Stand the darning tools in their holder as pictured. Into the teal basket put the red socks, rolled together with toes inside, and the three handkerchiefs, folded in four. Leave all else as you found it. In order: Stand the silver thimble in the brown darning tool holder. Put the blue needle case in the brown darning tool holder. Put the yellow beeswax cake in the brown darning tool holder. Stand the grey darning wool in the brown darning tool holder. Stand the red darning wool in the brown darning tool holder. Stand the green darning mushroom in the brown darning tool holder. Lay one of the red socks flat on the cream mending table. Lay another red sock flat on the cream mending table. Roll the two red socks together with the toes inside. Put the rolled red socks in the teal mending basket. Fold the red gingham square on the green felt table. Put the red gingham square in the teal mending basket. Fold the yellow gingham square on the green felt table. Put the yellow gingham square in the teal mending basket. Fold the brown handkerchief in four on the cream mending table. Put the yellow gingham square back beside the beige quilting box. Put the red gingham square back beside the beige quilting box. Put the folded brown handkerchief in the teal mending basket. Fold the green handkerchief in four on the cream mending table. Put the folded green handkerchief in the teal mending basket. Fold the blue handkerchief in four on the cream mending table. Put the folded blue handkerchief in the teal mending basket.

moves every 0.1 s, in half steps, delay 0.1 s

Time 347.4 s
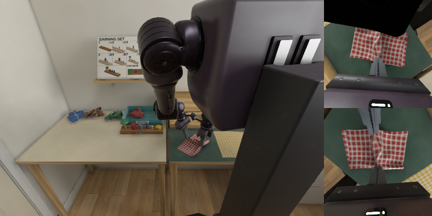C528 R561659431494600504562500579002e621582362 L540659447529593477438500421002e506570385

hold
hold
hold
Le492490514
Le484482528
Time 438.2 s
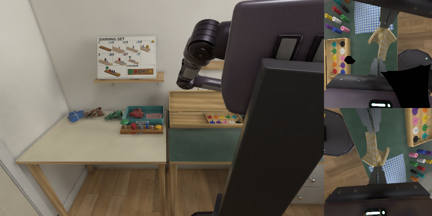C528 R650627415501595531519469593002e630580310 L624626419533591525491530405003e532557441

hold
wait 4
B498503501
B495510502
B490519503
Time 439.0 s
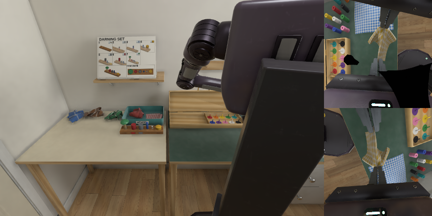C528 R649627415501595531519469593002e630580310 L623626420533591525491530405003e531557441

R492498498500500500500 B486527505
B482534507
B478540508
B475546508
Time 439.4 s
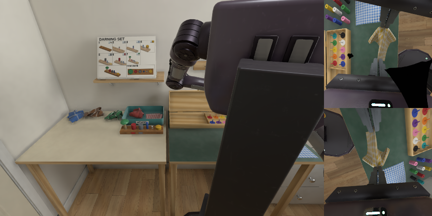C528 R633627416500595531518469594002e617580311 L607626420533591526493530405003e517557440

B473551509
B471555511
B469558512
R496498500 B468560511
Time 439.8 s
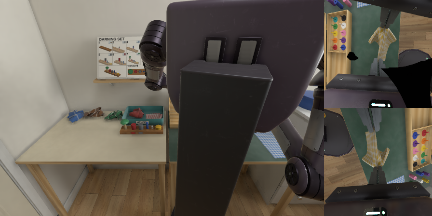C528 R606627417499595531515469594002e593580312 L579626421532591527495530405003e490557438

B468561511
B468560511
B469558511
B470555511
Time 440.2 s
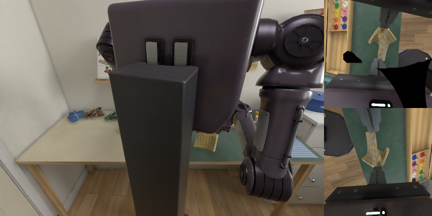C528 R572627418499595531512469594002e564580313 L546626421531591528499530405003e457557435

B472551510
B475546509
B479540508
B482534507
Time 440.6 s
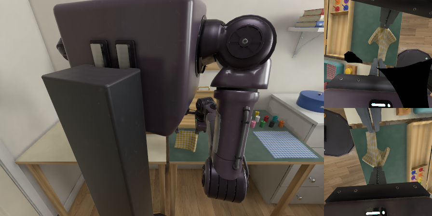C528 R545627418498595531509469595002e539580312 L518626420530591529502530405003e428557431

B486527505
B490519503
B494511502
B499506501
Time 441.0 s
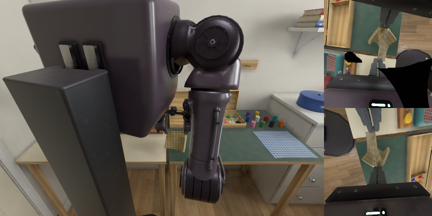C528 R532627417497595531507469595002e525580312 L505626419530591529503530405003e413557429

B505510502
B511521503
B516534505
L485500506 B521544507
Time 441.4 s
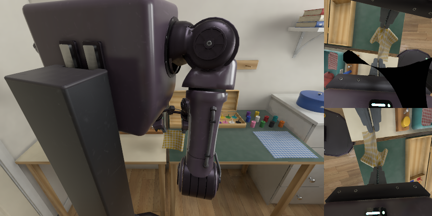C528 R529627422496595531507469595002e521580316 L502626423529591530503530405003e408557432

B524552509
B526555509
B525554509
B524549508
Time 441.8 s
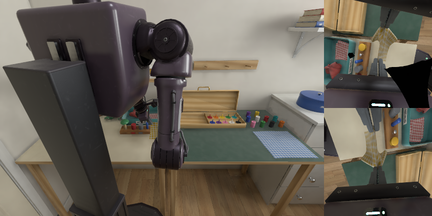C528 R506627443496595531504470595002e506580334 L479626444529591530506530405003e388557448

B521543507
B516533506
B510522504
B504510502
